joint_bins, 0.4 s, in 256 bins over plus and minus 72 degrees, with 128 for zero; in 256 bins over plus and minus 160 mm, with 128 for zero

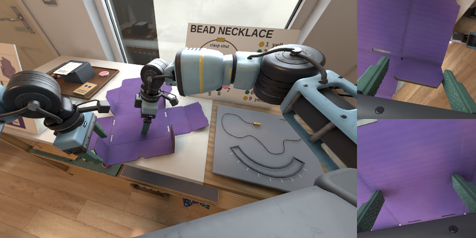R joints 126 11 -102 77 -74 61 -28, 565 47 837, 0 36 -93, -100 1 0, 103. L joints 134 47 -102 117 -81 78 -23, 457 178 869, -1 -12 -99, -100 2 1, 80. Torso joints 331. Base. Head -13 49. Camera 213 -17 1228, 64 -14 -76, -22 -98 0

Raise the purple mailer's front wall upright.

128 128 128 128 128 128 128 240 130 125 131 118 133 133 122 183 128 128 128 128 128 128
